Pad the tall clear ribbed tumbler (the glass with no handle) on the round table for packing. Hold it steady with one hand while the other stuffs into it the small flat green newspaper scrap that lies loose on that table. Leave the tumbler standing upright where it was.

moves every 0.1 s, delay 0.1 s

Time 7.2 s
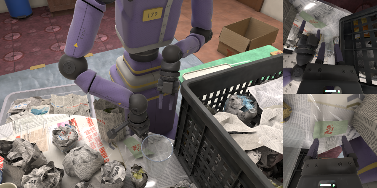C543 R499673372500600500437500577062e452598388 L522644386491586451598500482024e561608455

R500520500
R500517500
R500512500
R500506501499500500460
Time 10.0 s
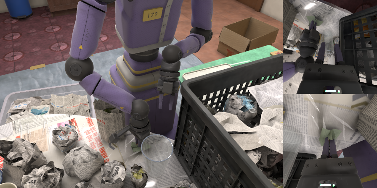C543 R500676372499600499436500577002e456600389 L522644386491586451598500482024e561609455

R502457500
R503453500
R502452500 L500500500
R502452500 L497500498499500500500
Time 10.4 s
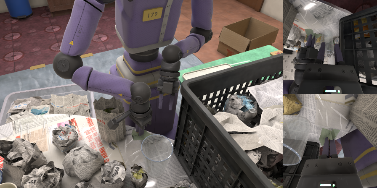C543 R500657371499600499436500577002e449595386 L522645386491586451598500481024e561609455

R503453499 L493499494497500500500
R505458495501502501500 L486499486495500500500
R508465490502504502500 L480499479492500500500
R513475481504507503500 L477498472489501499500
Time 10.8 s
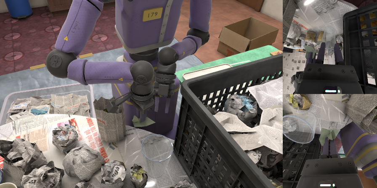C543 R502638369499600500438499578002e447590381 L518644381491584446598499482024e557609453

R517484473506511504500 L477497466487501499500
R520491468506513504500 L480497462485501499500
R521495466506514504500e535493480 L483496460484501500500
R519497468506513504500e534487480 L486496463485501500500
